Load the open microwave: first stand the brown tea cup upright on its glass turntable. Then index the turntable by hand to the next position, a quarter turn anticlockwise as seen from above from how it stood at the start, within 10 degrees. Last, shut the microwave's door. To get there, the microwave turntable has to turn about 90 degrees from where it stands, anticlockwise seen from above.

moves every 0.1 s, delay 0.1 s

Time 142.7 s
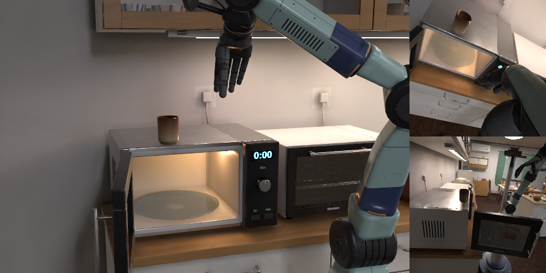C510 R509515511488599500496500600096t515488623i521606624m504606625r487607622l472604602e599516479

hold
R498502504502497498500
R494506510505493496500
R489511519509486492500
R485516527513481488500
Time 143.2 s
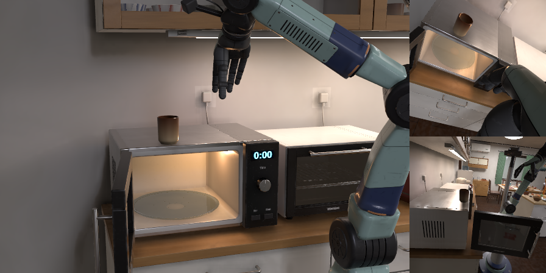C510 R507516513492600503489496599096t515488623i521606624m504606625r487607622l472604602e599515480

R482519533516476486500
R480521535518474485500
R480522536518473485500
R480523536519473484500
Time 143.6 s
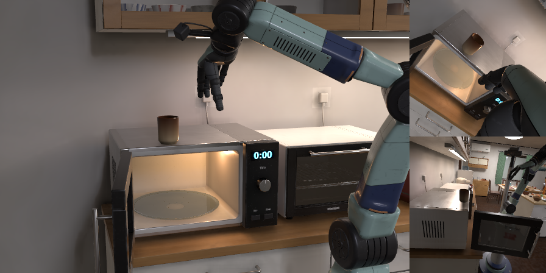C510 R502522524504598519464483592096t515488623i521606624m504606625r487607622l472604602e600514484

R481523537518473484500
R481523536519473484500
R481523538518473485500
R481523538519473485500
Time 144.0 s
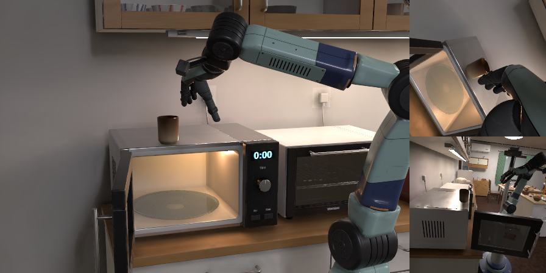C510 R496529537513590542434476571096t515488623i521606624m504606625r487607622l472604602e602513488

R480522542518473485500
R478522547518474485500
R475519554516477487500
R473515559513480489500
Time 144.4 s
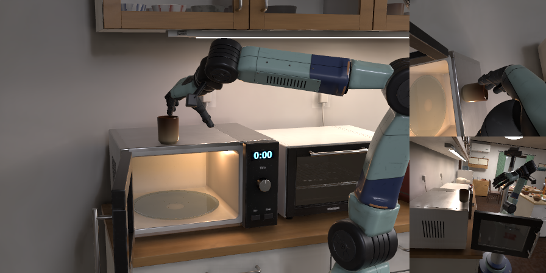C510 R489536552511576563412478542096t515488623i521606624m504606625r487607622l472604602e603512493

R472510562510485492500
R472506563508488494500
R472503563506491496500
R472501561505493497500
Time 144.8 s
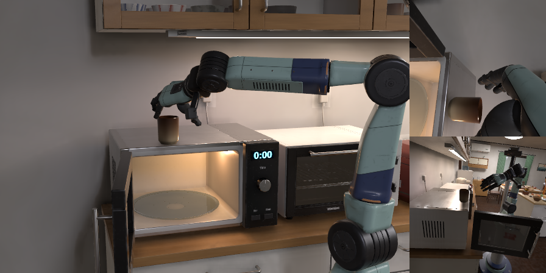C510 R479539573506567574404484523096t515488623i521606624m504606625r487607622l472604602e597510504

R476501554504495497500
R481501543503496498500
R488500528
R494500515
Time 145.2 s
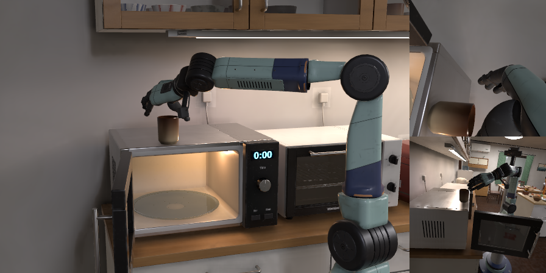C510 R471540590504564577402486517096t515488623i521606624m504606625r487607622l472604602e589509518

R497500505501499500500
R499500501
hold
hold
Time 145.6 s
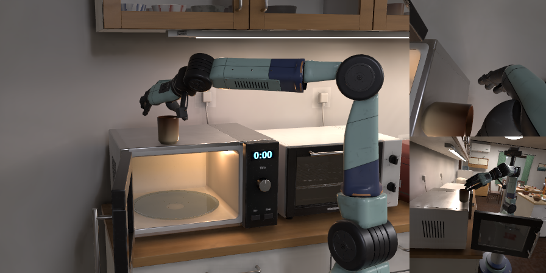C510 R470540593504563577402486516096t515488623i521606624m504606625r487607622l472604602e587509521

R501506506t500505501i500495501m500495500r500495500l500497502
R501512512
R501518519i500494501m500495500r500495500l500497502e498501511
R501519521t500504501i500498500m500499500r500497500l500497502
R501520522t500511502i500495501m500498500
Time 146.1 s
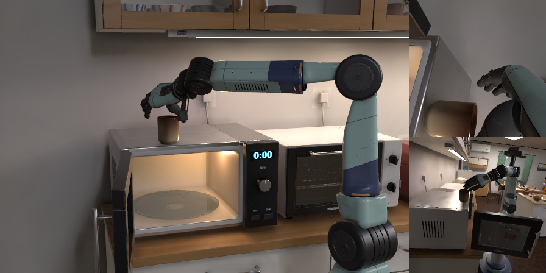C510 R470542596503563577402486516093t515493624i521600625m504602625r488602622l472601604e587509522

R501520521t500505501i500499500m500499500
R500518519t500508501i500496501m500497500
R500515516t500495499i500502500m500499500
R500510510m500499500
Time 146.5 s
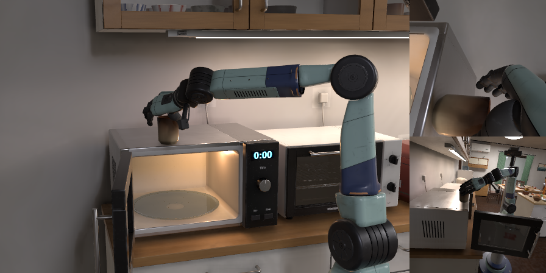C510 R471549603504563577402486516083t515500626i521597626m504600625r488600622l472599605e585510526

hold
Ri500501499
hold
hold
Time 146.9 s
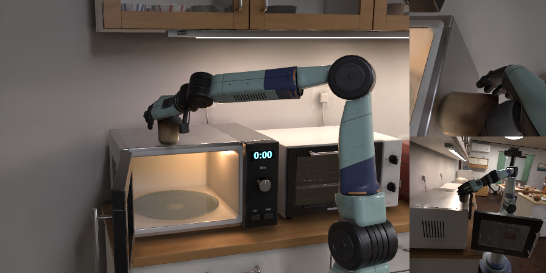C510 R471552605503563577402486516088t515495625i521599626m504599625r488600622l472599605e585510528

Rt500504500i500495500m500495500r500495500l500498501
Ri500494500
Ri500494500m500495500r500495500l500498501
Rt500503500i500495500m500495500r500495500l501497501
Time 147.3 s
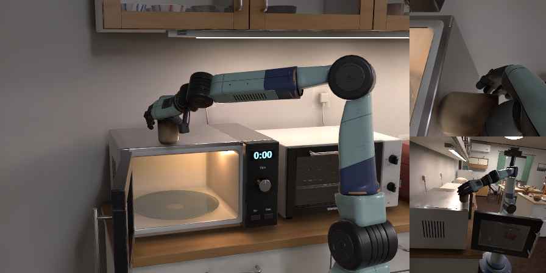C510 R471552605503563577402486516080t515499625i521594625m504595625r488595622l472597606e585510528

Rt500503500i500494500m500495500r500495500
Rt500503500i500494500m500495500r500495500l500498501
Rt500503500i500494500m500495500r500495500l500493502
Rt500503500i500494500m500495500r500495500l500489502
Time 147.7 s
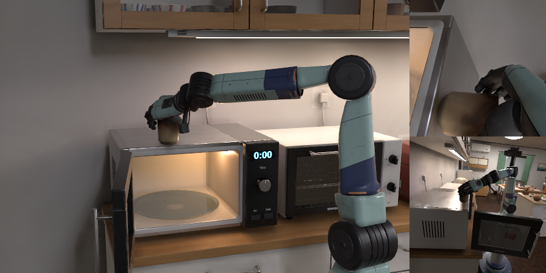C510 R471551605503563577402486516072t515502625i521587625m504589625r488590622l472595607e585510528

Rt500503500i500495500m500495500r500495500
Rt500503500i500495500m500495500r500495500l500494500
Rt500503500i500495500m500495500r500495500l500494500
Rt500503500i500495500m500495500r500495500l500494500
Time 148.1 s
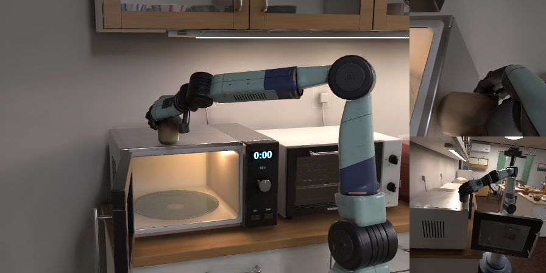C510 R471551605503563577402486516062t515505625i521581625m504583625r488584622l473583609e585510528

Rt500503500i500501500m500495500r500495500l500494500
Rt500499500m500495500r500495500l500494500
Rt500502500i500498500m500499500r500499500l500498500
Rt500512499i500493499m500498499r500499500
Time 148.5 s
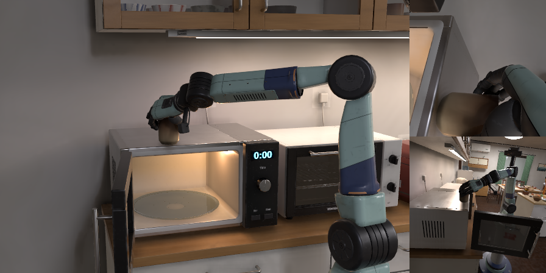C510 R471551605503563577402486516059t515506625i521580625m504578625r488579622l472576609e585510528

Rt501522498i500489499m500497499r500498500
Rt501523498i500489499m500495499
R501496498t501524497i500487498m500492498l500498500
R501489496500501500500i499486498
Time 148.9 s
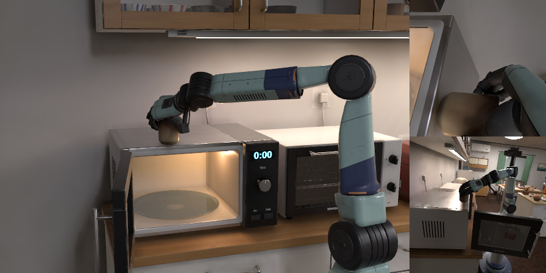C510 R471552605504563577402486516055t515508624i521578625m504578625r488579622l472575609e585510528

R506482487500503500500m500492499r500496499
R514480474500506500500
R524485461500509500500
R531495452500512500500
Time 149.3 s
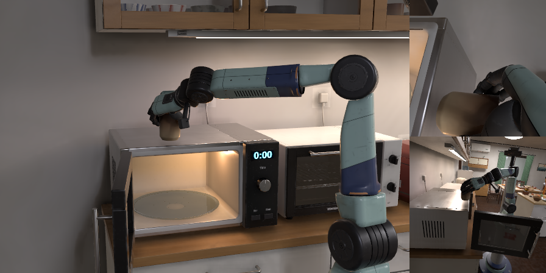C510 R473546600507563577403486520054t516508624i521577625m504577625r487578621l472573609e588509521

R535509452500514500500
R534523457500514500500
R531538469500514500500
R525551482500512500500t499524497
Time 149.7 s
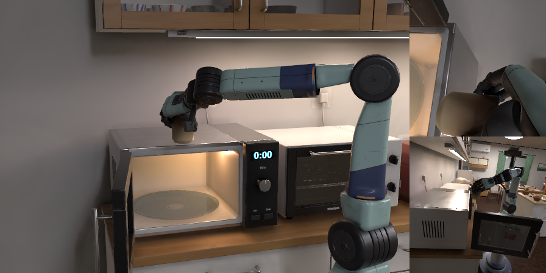C510 R484548586516563576406486532054t516508624i521577625m504577625r487578621l472573609e593509511

R519560493500511499500
R515563499500510499500
R513564502499509500500
R513565504499509500500
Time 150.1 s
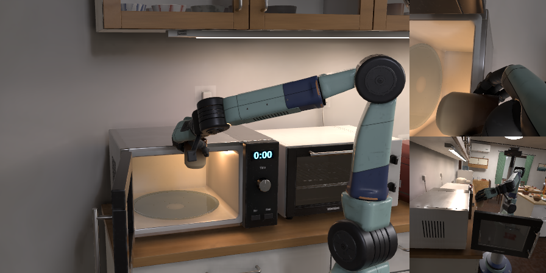C510 R492567582527563573412486544054t516508624i520577625m504577625r487578621l472573609e593509511

R513565505499508500500e478502539
R512565506500508499500t498524497
R510561512500509500500
R505555521500509500500
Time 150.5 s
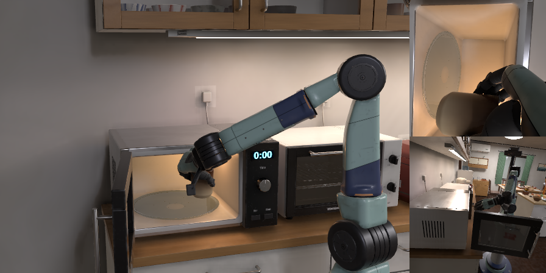C510 R496589583534564569416486553054t516508624i520577625m504577625r487578621l472573609e586510523

R499542528500509500500
R495527530500507500500
R494513525
R496504515500502500500
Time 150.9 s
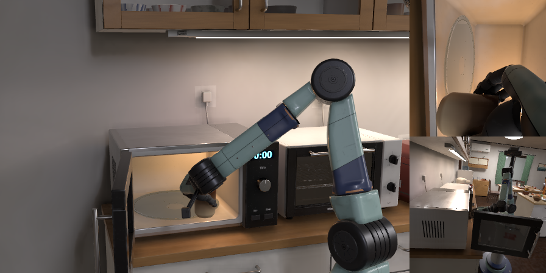C510 R497605592541564565423486562054t515508624i520577625m504577625r487578621l472573609e573515541

hold
hold
hold
R496500514
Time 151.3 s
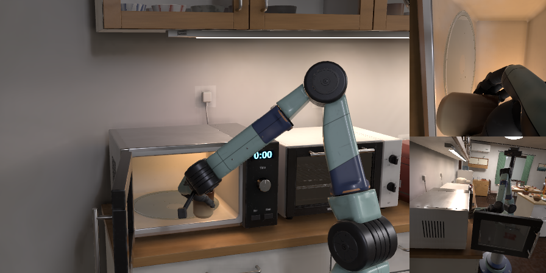C510 R496605595542564565423486563054t515508624i520577625m504577625r487578621l472573609e573515542

R491501528e495507517
R486502545e491511525
R484502553e490514530
R482502558e489516530
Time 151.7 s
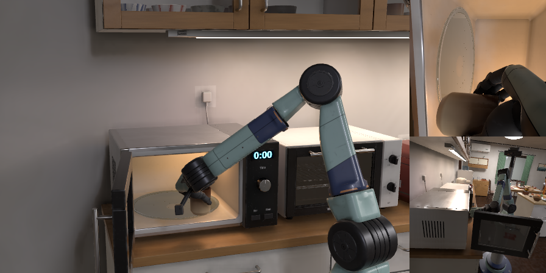C510 R492606607542564565423486563054t515508624i520577625m504577625r487578621l472573609e570518548

R483502559e488517531
R483503556e488517529
R486504550e489517526
R488507538
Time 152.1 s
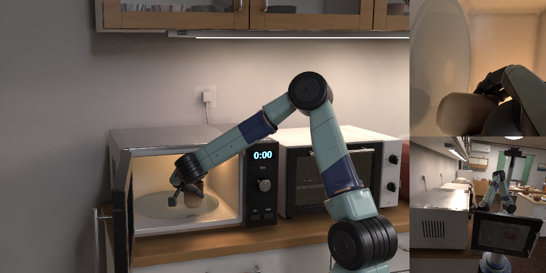C510 R487607624542564564424487563054t515508624i520577625m504577625r487578621l472573609e567522556

R492510525
R495512513
R498511505
hold
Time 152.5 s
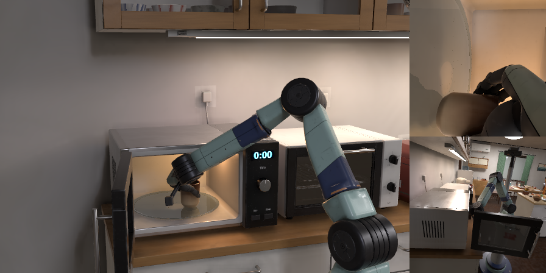C510 R485610632542564565424486563054t515508624i520577625m504577625r487578621l472573609e564527562

R500503500
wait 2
Rt500512499i500494499m500496499r500499500
Rt501500500i500500501m500499500r500499500
Rt500498500i500502500m500502500r500502500l500502500
Rt500496500i500504500m500504500r500504500l500505500
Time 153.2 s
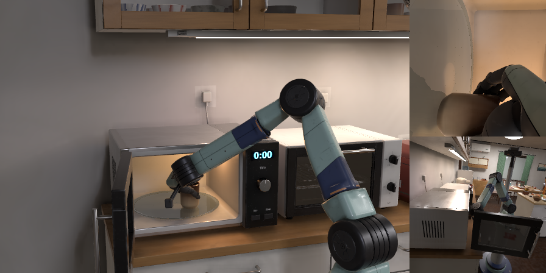C510 R484611632542564565423486563057t514506624i520578626m504578626r487579621l472573609e564528563

Rt501491500i500513500m500514500r500511500l500514500
Rt501484499i500521499m500521499r500519500l500524496
Rt501491500i500516500m500516500r500515500
Rt501497500r500509500
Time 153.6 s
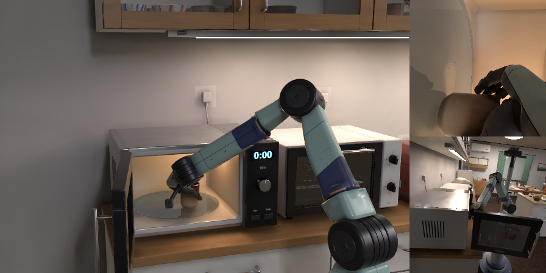C510 R485612632542564565423486563087t515494624i520595626m504595625r487594622l472594607e564528563

Rt500502501
hold
R497499496t500501500
R492496488
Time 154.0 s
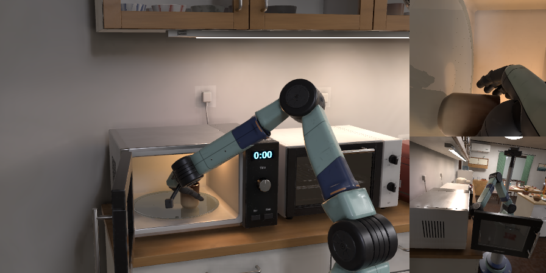C510 R484612632542564565423486563090t515494625i521599626m504599626r487599622l472599605e563528563

R486493478
R481491472
R478492470499499503500e493499494
R477495473497497508500e498499497
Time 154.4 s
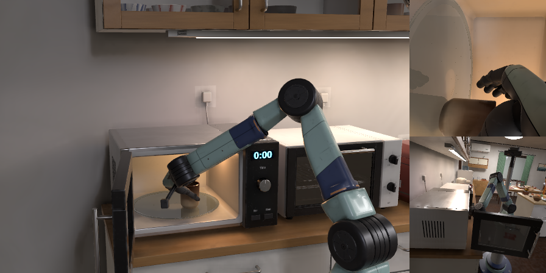C510 R480609625542564565423486563090t515495624i521599626m504599626r487599622l472599605e561527560

R476499477495495513500
R477503482493493516500
R477505484492492518500
R478507486492492519500
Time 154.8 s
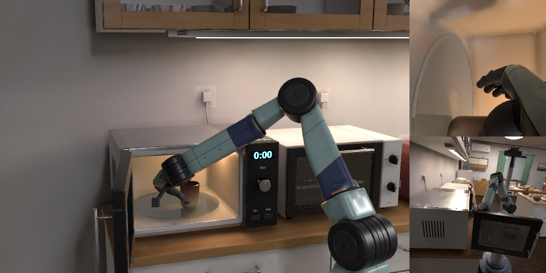C510 R471609618528572563422479559090t515495624i521599626m504599626r487599622l472599605e562526560

R478507487492493518500
R479507488492493517500
R482506489493494515500
R486504492495495512500e505503508
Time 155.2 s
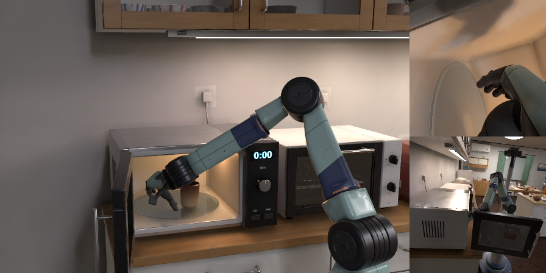C510 R464612614509581558423469556090t515494624i521599626m504599626r487599622l472599605e564526561

R491503495497497508500
R496502497498498504500
R499501499499499502500
hold
